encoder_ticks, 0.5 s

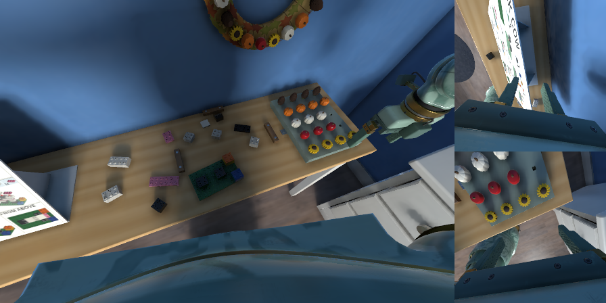R joints 22 103 -28 124 114 -81 52, 354 -446 139, 0 0 -100, 0 -100 0, 110. L joints 140 81 -107 64 142 -143 115, 404 659 326, 1 0 -100, 98 -21 1, 47. Torso joints 255. Base. Camera 165 -9 530, 47 -6 -88, -13 -99 0
2296,3220,1724,3454,3346,1128,2640,110,3636,2971,826,2776,3668,423,3357,47,255,0,0,2048

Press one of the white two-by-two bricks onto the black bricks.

2296,3221,1725,3457,3346,1127,2643,110,3635,2971,827,2773,3666,425,3353,47,255,-6,30,2048
